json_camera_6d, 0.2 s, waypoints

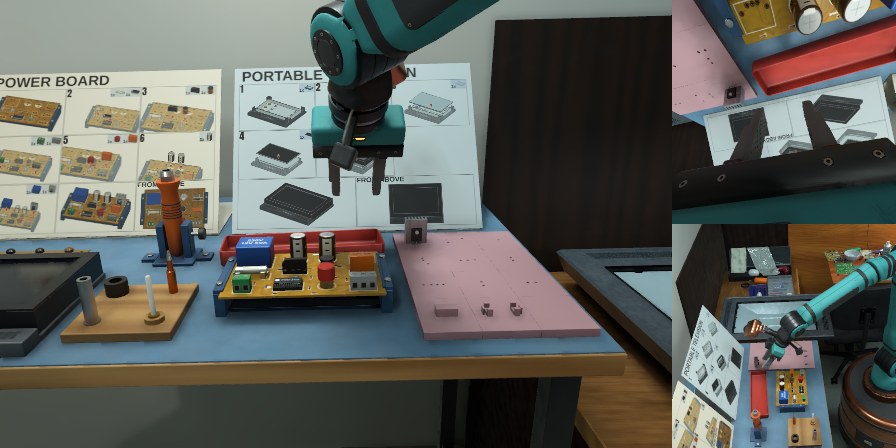R 28 -54 695, 1 62 78, -100 1 0, 44. Camera 283, -2 -94 -33
{"arm": {"position": [0.028, -0.054, 0.695], "rotation": [0.009, 0.784, -0.621, -1.000, 0.015, 0.005], "gripper": 0.044}}

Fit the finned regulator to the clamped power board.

{"arm": {"position": [0.088, -0.055, 0.728], "rotation": [0.015, 0.783, -0.621, -1.000, 0.026, 0.009], "gripper": 0.044}}
